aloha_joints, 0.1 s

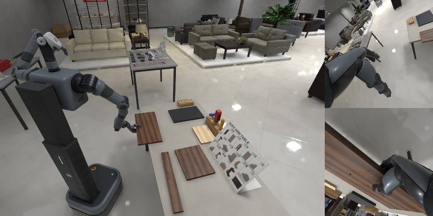R joints 35 32 -112 64 11 -76 -20, 425 -356 729, 53 -85 0, -1 -1 -100, 36, tips 17 21 123, 26 73 124, 6 73 124, -15 73 121. L joints 17 77 31 114 96 -101 5, 463 405 1369, -1 -1 -100, -91 42 1, 96, tips 17 13 122, 29 -106 123, 6 -107 125, -18 -107 121. Torso joints 800. Base. Camera -689 -978 1799, 79 27 -56, 32 -95 -1
[0.293, 1.351, 0.534, 1.987, 1.672, -1.759, 0.083, 1.00, 0.017, 0.013, 0.122, 0.029, -0.106, 0.123, 0.006, -0.107, 0.125, -0.018, -0.107, 0.121, 0.604, 0.554, -1.947, 1.121, 0.186, -1.318, -0.343, 0.37, 0.017, 0.021, 0.123, 0.026, 0.073, 0.124, 0.006, 0.073, 0.124, -0.015, 0.073, 0.121, 0.800, 0.000, 0.000, 0.000]

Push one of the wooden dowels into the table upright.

[0.293, 1.351, 0.534, 1.987, 1.672, -1.760, 0.083, 1.00, 0.017, 0.013, 0.122, 0.029, -0.106, 0.123, 0.006, -0.107, 0.125, -0.018, -0.107, 0.121, 0.604, 0.554, -1.946, 1.121, 0.186, -1.318, -0.343, 0.43, 0.017, 0.017, 0.123, 0.026, 0.076, 0.124, 0.006, 0.075, 0.124, -0.016, 0.076, 0.121, 0.800, 0.000, 0.000, 0.000]
